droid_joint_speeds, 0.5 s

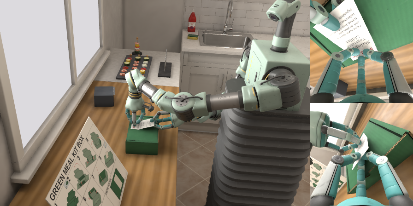R joints 16 9 -55 114 -16 -85 -100, 522 -11 969, 96 4 -29, -29 -1 -96, 0, tips 0 -10 146, 6 2 146, -5 2 147. L joints 70 -1 -61 51 98 -116 -5, 611 -7 965, 0 -9 -100, -4 100 -9, 10, tips 0 13 146, 12 -7 147, -12 -7 147. Torso joints 467. Base. Camera 456 1244 1765, 4 -88 -48, -100 -8 5

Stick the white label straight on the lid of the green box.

[0.00, 0.00, 0.00, 0.00, 0.00, 0.00, 0.00, 0.96, 0.000, -0.027, 0.008, 0.000, 0.000, 0.000, 0.000, 0.000, 0.000, 0.00, 0.00, 0.00, -0.01, 0.00, 0.00, -0.01, 0.91, 0.000, 0.002, 0.002, 0.000, 0.000, 0.000, 0.000, 0.000, 0.000, 0.000, 0.000, 0.000, 0.000]
